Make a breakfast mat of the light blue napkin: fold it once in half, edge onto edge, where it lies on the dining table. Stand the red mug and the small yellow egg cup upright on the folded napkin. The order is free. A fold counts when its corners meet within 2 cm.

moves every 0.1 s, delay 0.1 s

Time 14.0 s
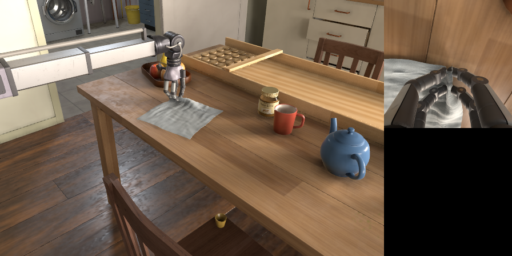C531 R483660583500600500553500585000t518494645i518506647m482506647r482493646e463598568

R499500499505500496500
R498498498511500491500
R496496496515500488500
R496493495515501488500
R495490494515501488500
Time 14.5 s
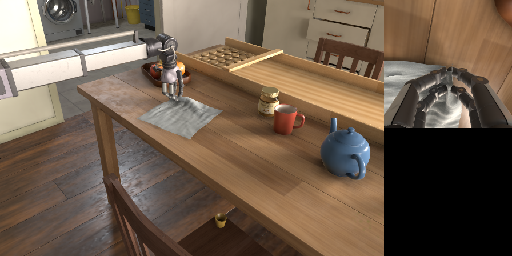C531 R482658583514597518551478583000t518494645i518506647m482506647r482493646e453598557

R493487494516500488500
R491484492516500487500
R490482490516501487500i500454460
R488479487516501487500
R487477485516500488500
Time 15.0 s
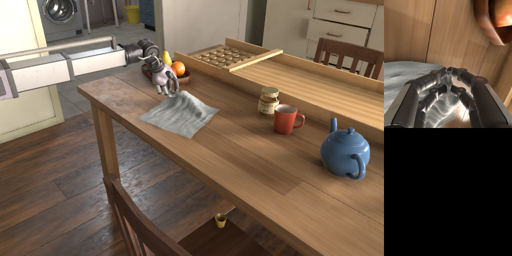C531 R478650579535584543543446572000t518494645i518506646m482506647r482493646e436598539

R484476483515500489500
R482478481513501490500
R480482478510501492500m500454460
R478488475507501495500
R479498474502500500500
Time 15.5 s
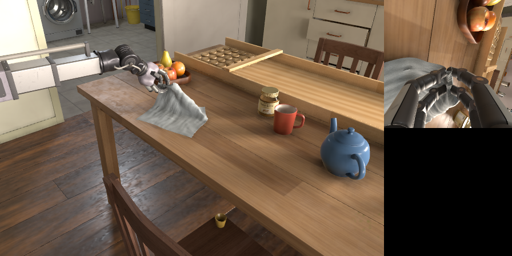C531 R469640569547567558534426558000t518494645i518505646m482506647r482492646e419598520

R480507475497501504500i500455461
R483516476492501507500
R485520479489501510500
R488524481486500512500
R489524483485500513500
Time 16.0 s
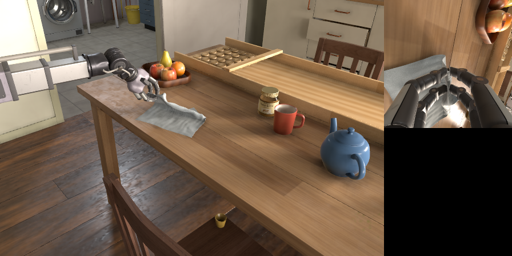C531 R460647557538580547543440567000t518494645i518506646m482506647r482493646e415598515

R491522486484501513500
R493520488484501513500
R495517491484501513500
R496514493484500513500
R497512495484500513500t500530479i500454460
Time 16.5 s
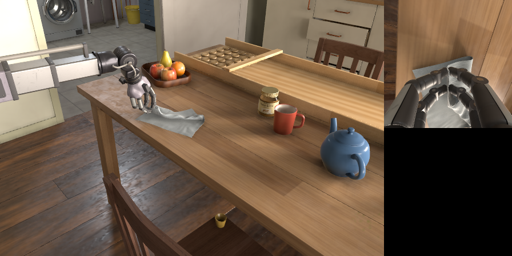C531 R456657550518596523554471579000t518495644i518506647m482506647r482493646e423598523

R498509496484500513500
R499506498485501512500
R500503500487500510500
R500501501492500506500
hold
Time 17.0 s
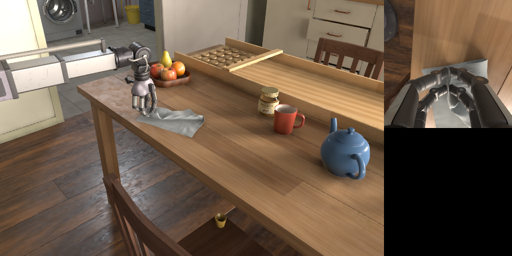C531 R455660549501600500557499582000t518496644i518506647m482506647r482493646e434598535

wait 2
Rt500528481i500454461m500454461r500544464
Rt500517489i500467475m500467475r500532478
Rt500493500i500497494m500497494r500502496
Rt500476503i500521500m500522500r500479501
Rt500473504i500525500m500525500r500474502
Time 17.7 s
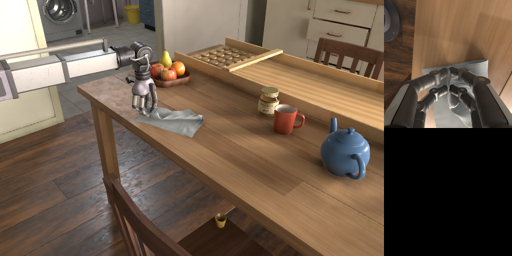C531 R455660549500600500557500582007t518486645i518509645m482510645r482490644e434598535

Rt500480502m500524501r500475502
Rt500493500i500511500m500510500r500489500
Rt500499500i500503500r500498500
R499500499t500501500m500499500
R496500493
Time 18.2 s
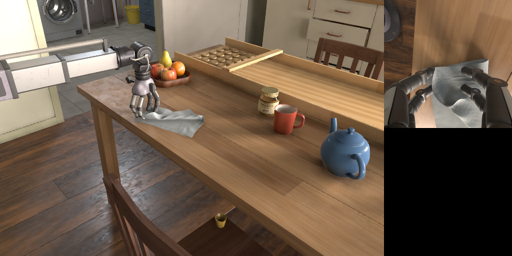C531 R455660549500600500557500582047t518468647i518532647m482532646r482468646e434598535

R492500486t500501500
R489500481i500499500
R489500480
R490500482
R491500484
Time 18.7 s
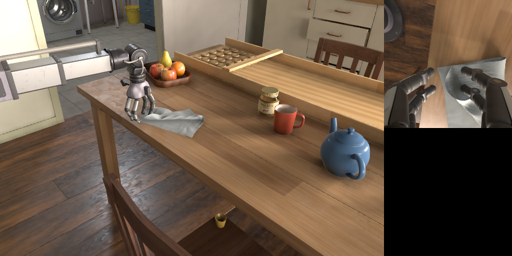C531 R450660540500600500557500582046t518469647i518531647m482531646r482469646e429598527

R494500490
hold
hold
hold
R498500496
R496500491
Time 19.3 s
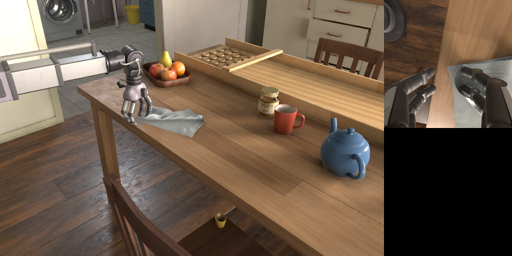C531 R448660537500600500557500582046t518469647i518531647m482531646r482469646e427598524

R494500489
R495500490
R497500494
hold
hold
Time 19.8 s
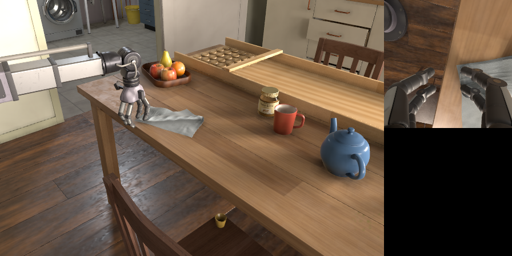C531 R446660533500600500557500582046t518469647i518531647m482531646r482469646e425598520

hold
hold
R500496500e501496500
R500488500e501488500
R500481500e501481499
R500480500e501481500
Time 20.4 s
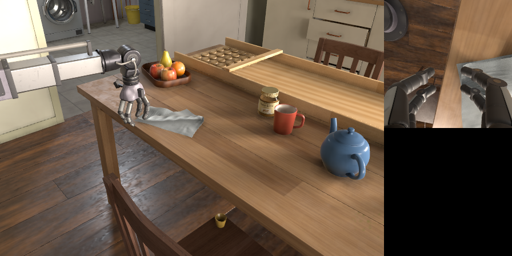C531 R446656533500600500557500582046t518469647i518531647m482531646r482469646e425594521

R500486500e500486500
R500495500
hold
hold
hold
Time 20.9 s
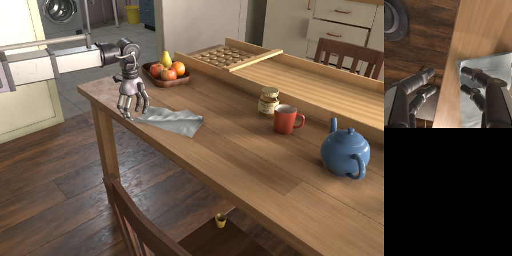C531 R446652533500600500557500582046t518469647i518531647m482531646r482469646e425591521

R511500505500493500500t500502500i500498500m500498500r500502500
R523500512500484500500t500505500i500495500m500496500r500505500
R537501519500475500500t500505500i500495500m500496500
R545501524500469500500t500504500i500496500m500496500r500505500
R551500526500465500500t500504499i500495499m500495499r500505499
R551500527500464500500t500513496i500482494m500482495r500518494
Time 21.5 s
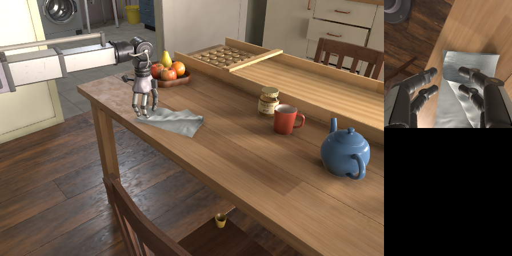C531 R462653541500600500523500597035t518475647i518526647m482526646r482474646e443591530

R551500527500464500500t500501500i500498500m500499500r500502500
R552500527500463500500t500496502i500505502m500504502r500496502
R551500526500464500500t500493502
R548500524500466500500m500503501
R539500520501473500500r500498500
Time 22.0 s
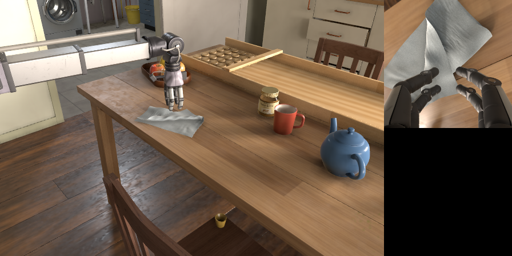C531 R488653555500600500461500592032t518476647i518524647m482524647r482477647e469591544

R527500514501481500500
R513499507500490499500
hold
hold
hold
